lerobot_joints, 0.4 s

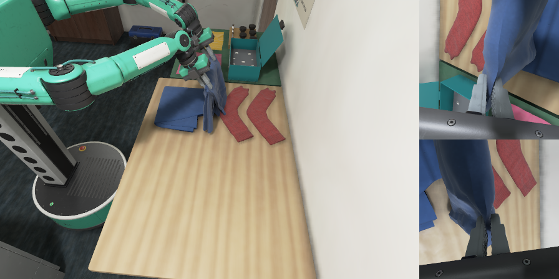R joints 94 3 -96 59 -112 70 152, 807 54 225, 53 1 -85, 85 1 53, 7. L joints 92 38 -91 80 68 -67 -43, 804 253 228, 53 0 -85, -85 -1 -53, 8. Torso joints 636. Base. Camera 867 -693 804, -4 63 -77, 100 9 3
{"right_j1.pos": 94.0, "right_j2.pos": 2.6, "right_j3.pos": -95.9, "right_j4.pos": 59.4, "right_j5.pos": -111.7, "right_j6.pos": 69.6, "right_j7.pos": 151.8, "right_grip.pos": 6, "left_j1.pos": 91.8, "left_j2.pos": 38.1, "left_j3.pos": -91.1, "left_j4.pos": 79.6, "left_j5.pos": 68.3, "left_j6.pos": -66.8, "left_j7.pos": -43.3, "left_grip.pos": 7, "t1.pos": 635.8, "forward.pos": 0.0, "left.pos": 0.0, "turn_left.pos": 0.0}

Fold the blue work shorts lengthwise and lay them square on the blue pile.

{"right_j1.pos": 94.2, "right_j2.pos": 4.8, "right_j3.pos": -96.7, "right_j4.pos": 66.3, "right_j5.pos": -112.9, "right_j6.pos": 70.7, "right_j7.pos": 156.6, "right_grip.pos": 4, "left_j1.pos": 92.4, "left_j2.pos": 41.6, "left_j3.pos": -93.0, "left_j4.pos": 86.2, "left_j5.pos": 67.3, "left_j6.pos": -65.9, "left_j7.pos": -39.8, "left_grip.pos": 4, "t1.pos": 633.6, "forward.pos": -0.1, "left.pos": 0.0, "turn_left.pos": 0.0}
